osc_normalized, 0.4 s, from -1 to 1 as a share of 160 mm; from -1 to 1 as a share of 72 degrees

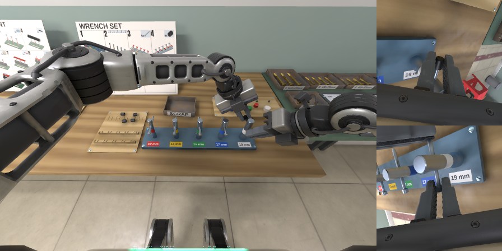R 369 -198 81, 35 49 -79, -1 -85 -53, 9. L 445 -195 85, -1 -57 -82, -1 -82 57, 12. Base. Head 0 50. Camera 117 0 423, 64 0 -77, 0 -100 0

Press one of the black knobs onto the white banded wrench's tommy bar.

[0.006, -0.001, 0.000, 0.000, 0.000, 0.000, 0.99, -0.006, 0.000, 0.000, 0.000, 0.000, 0.000, 0.99, 0.000, 0.000, 0.000, 0.000, 0.000]
